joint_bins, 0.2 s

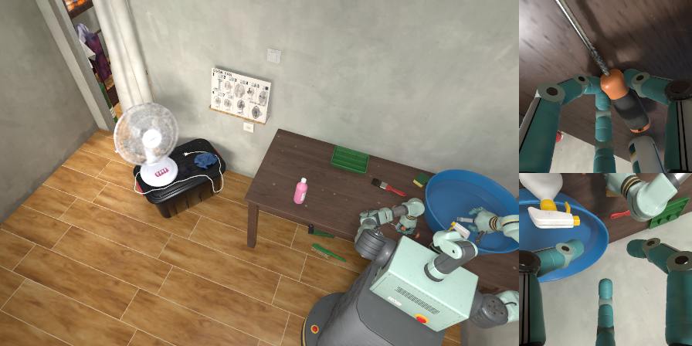R joints 94 45 -68 129 113 -100 55, 468 -108 421, 45 36 -82, 35 77 53, 54, tips 0 -35 146, 30 17 147, -30 18 146. L joints 46 9 -50 68 78 -109 -98, 546 50 20, 1 -13 -99, 99 11 -1, 16, tips 0 29 146, 11 -5 144, -5 -6 146. Torso joints 392. Base. Camera -671 314 1614, 53 32 -79, 57 -82 4

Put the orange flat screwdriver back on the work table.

128 128 128 128 128 128 128 97 128 128 128 128 128 128 128 128 128 128 127 128 126 126 130 126 2 128 128 128 128 128 128 128 128 128 128 128 128 128
